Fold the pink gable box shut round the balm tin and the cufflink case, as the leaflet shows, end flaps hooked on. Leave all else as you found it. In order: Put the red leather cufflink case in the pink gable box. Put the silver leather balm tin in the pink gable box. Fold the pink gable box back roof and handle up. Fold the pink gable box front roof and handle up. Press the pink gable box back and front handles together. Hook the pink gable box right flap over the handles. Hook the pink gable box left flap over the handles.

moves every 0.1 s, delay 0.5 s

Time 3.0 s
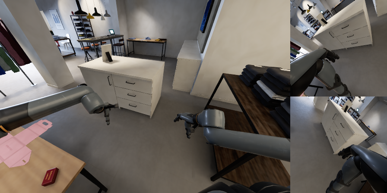C537 R554624337500600500468500595096t517487622i529606623m506607625r482607621e623545254 L440617355500600500531500405096t517513622i529394623m506393625r482393621e387551267 E482538

B500500444
R499500500 B500500449
B500500453
L499500500 B500500460
B500500466
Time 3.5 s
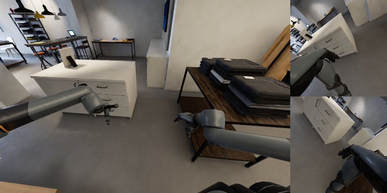C537 R554624337500600500468500595096t517487622i529606623m506607625r482607621e623545254 L440617355500600500531500405096t517513622i529394623m506393625r482393621e387551267 E482538

L498500499 B500500473
B500500479
R499499500 B500500486
R498499500 B500500492
L499500500
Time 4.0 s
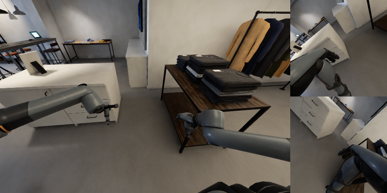C537 R554624337499600500468500595096t517487622i529606623m506607625r482607621e623545255 L440617355500600500531500405096t517513622i529394623m506393625r482393621e387551267 E482538

hold
hold
hold
hold
hold
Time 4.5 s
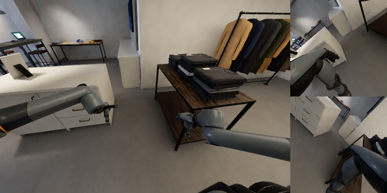C537 R553624337500600500468500595096t517487622i529606623m506607625r482607621e623545255 L440617355500600500531500405096t517513622i529394623m506393625r482393621e387551267 E482538

L501501498500499498500
L503502496499498494500
L506503493498496490500
L509504490497494487500
L511504488496493483500
L513502486495491479500
L514499485494488475500
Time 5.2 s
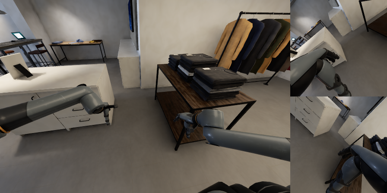C537 R553624337500600500468500595096t517487622i529606623m506607625r482607621e623545255 L440618354503600500532499405096t517513622i529394623m506393625r482393621e386552266 E482538

L514495485493485471500e490517481
L512491485492483469500e489518477
L509486486491481466500e489517474
L506480489490478464500
L501474492490476462500
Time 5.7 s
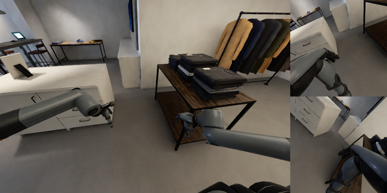C537 R553624337500600500468500595096t517487622i529606623m506607625r482607621e623545255 L447619348534594495541480411096t517513622i529394623m506393625r482393621e382557260 E482538

L498468495490475461500
L496462499489475459500
L494457503490475458500e495508473
L492454507490474456500e495502475
L491453510489473455500e496500479
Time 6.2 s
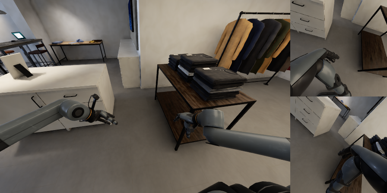C537 R553623337500600500468500595096t517487622i529606623m506607625r482607621e623545255 L454609341584554506544438435096t517513622i529394623m506393625r482393621e376565245 E482538

R501500500 L487455513488473454500e498501485
L481461514486472454500e498500486
L474474514483471454500e499500489
L467489512480471455500
R499500500 L461505508476471456500
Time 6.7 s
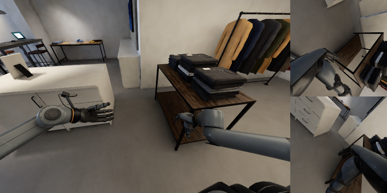C537 R553624337500600500468500595096t517487622i529606623m506607625r482607621e623545255 L451584344587486547503406466096t517513622i529394623m506393625r482393621e373567231 E482538

L457518502474471457500e499498487
L456529496472471459500e499498485
L457537489472473460500e499497482
L460542482472474461500e500497482
L465541477474475463500e500494481
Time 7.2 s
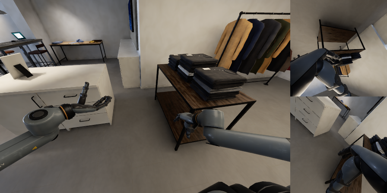C537 R554624337500600500468500595096t517487622i529606623m506607625r482607621e623545255 L434569353520461590439423480096t517513622i529394623m506393625r482393621e372566225 E482538

L471539473475476465500e500491481
L476537470476476466500e501492483
L482534469478477468500e501491483
L488530468479478470500e501488484
L494526468480479473500e501488488
